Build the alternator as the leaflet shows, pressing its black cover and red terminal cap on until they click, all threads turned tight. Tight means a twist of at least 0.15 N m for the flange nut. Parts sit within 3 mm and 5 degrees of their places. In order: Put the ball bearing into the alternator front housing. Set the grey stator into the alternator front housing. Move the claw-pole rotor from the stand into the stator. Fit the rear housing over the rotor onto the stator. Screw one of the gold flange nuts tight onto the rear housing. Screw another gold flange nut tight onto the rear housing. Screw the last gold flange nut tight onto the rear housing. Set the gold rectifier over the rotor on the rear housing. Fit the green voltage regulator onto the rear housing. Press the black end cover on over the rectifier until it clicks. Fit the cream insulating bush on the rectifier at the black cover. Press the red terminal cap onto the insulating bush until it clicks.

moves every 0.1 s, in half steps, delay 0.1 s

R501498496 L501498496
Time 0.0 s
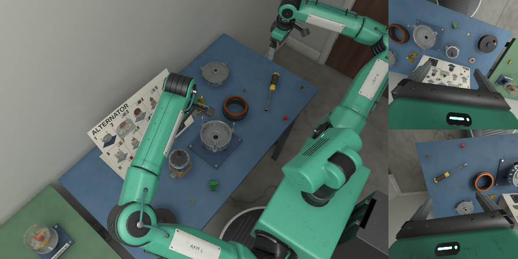C561 R584753487500600500442500419110e669710451 L488733383500600500442500419110e462692294

hold
R502498498
R502498498500502502500
R504500499499502504500
R506500499499502504500e506506499
R506502501499502504500e506504497
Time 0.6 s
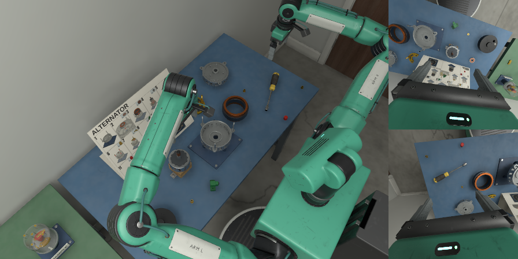C561 R584753488498600500441499419110e670712451 L488733383500600500442500419110e462692294

R506502501499504506500e508510499
R504504503499504508500e510516499
R506506503499504510500
R506508503497506510500e512522500
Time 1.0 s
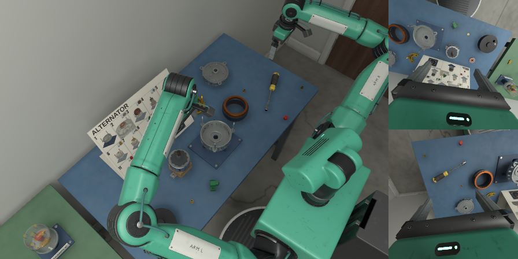C561 R585754489494600499439496421110e672714450 L488733383500600500442500419110e462692294

R504506503497506510500e512520500
R502508502496506512500
R500510502498504512500
R496512501496504514500
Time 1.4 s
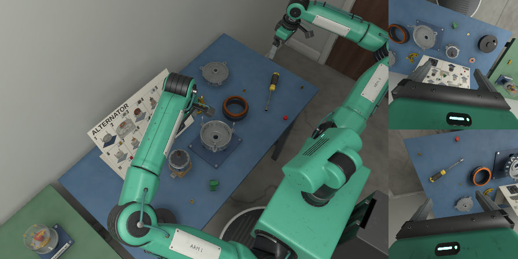C561 R586756490486599497436489424110e675719450 L488733383500600500442500419110e462692294

R492512501496504514500e507534505
R490512501496504514500e505542509
R486514500496504516500e503546510
R480512499496502516500e501544510
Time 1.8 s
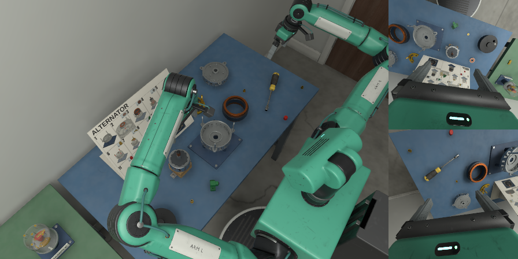C561 R585759491476597495436480426110e678726450 L488733383500600500442500419110e462692294

R474512499496502516500e494542513
R468510496496502516500e492546515
R462508495496500518500e488542517
R459504492496498518500e483544520
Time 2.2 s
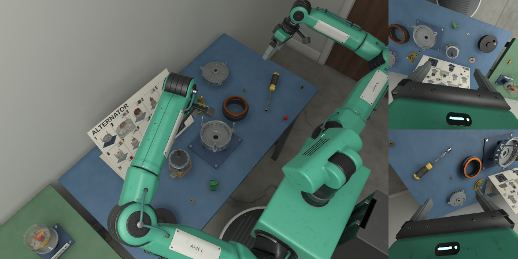C561 R579762491464593492437470428110e677735452 L488733383500600500442500419110e462692294

R455502492496498516500e479540521
R447498489496496516500e475534525
R443496486498496516500e471526522
R441490486498496514500
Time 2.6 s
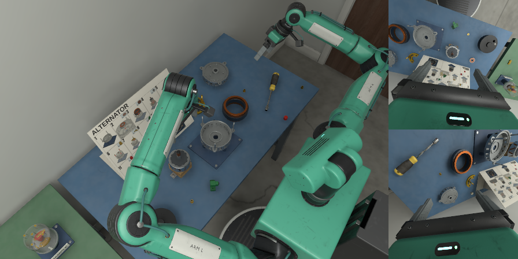C561 R569763490453588488443460428110e674742456 L488733383500600500442500419110e462692294

R440488484498494514500
R440484480500494512500e463514523 Le499502504
R442482478501494510500e463506521
R443480474501492506500e459498523 Le499502504
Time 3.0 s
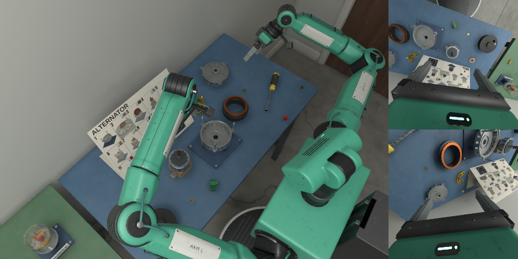C561 R557762488446583485450454427110e667747460 L488733383500600500442500419110e462692294

R451488473502492502500e457496522
R461490475502492498500e463490519 Le499504504
R471496474503492492500e464484515
R483498478504492488500e466478514 Le501500504
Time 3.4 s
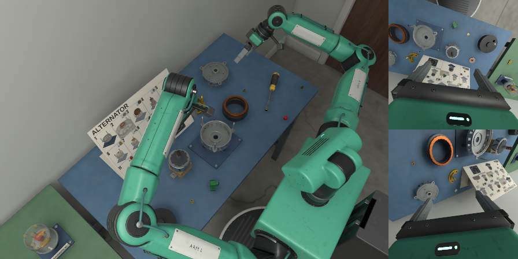C561 R546759483445582482455454423110e659746465 L488733383500600500442500419110e462692294

R491502479502492484500e468476512
R496502481504494482500e470474510
R502502484505494480500e473470508
R506500487507494481500e475468507
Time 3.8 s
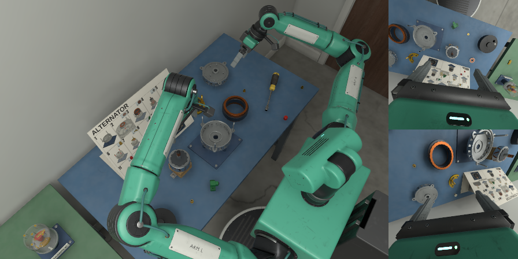C561 R543760479455588482455460420110e653741467 L488733383500600500442500419110e462692294

R510496489507496481500e477468505
R511494491507498481500e479466503
R515494494506500483500e486466500
R517492496508500483500e488464498
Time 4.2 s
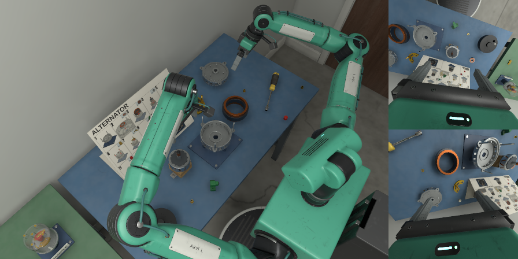C561 R545760477469594484452471417110e649734468 L488733383500600500442500419110e462692294

R518490498508500483500e488468498
R520488501508502483500e488464496
R520488503506502485500e493466495
R522486505506502485500e493468495
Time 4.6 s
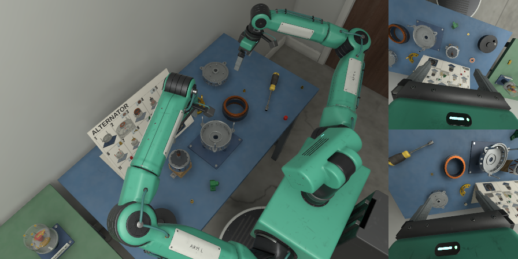C561 R548759477481598490449481416110e648727467 L488733383500600500442500419110e462692294

R522488505506504487500e493470495
R522486503508504489500e497472494
R522486503508504489500e497474494
R520488503506504489500e497476494
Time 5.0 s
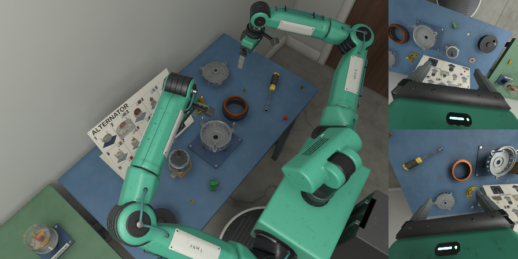C561 R553756479490599495445490417110e648721466 L488733383500600500442500419110e462692294

R518488504505504491500e497478494
R516488504505502493500e501482494
R514490502503502494500e499486496
R512492500503502496500e499486496
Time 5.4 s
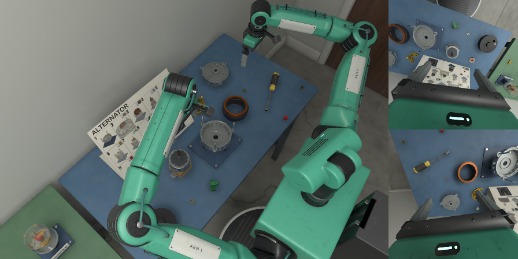C561 R557754480497600499443497418110e648717464 L488733383500600500442500419110e462692294

R508494499503502496500
R506496499
hold
hold
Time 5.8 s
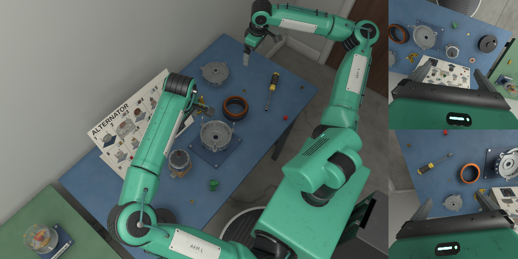C561 R559754481500600500442500419110e648715464 L488733383500600500442500419110e462692294

R501496496
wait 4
R501496494
hold
hold
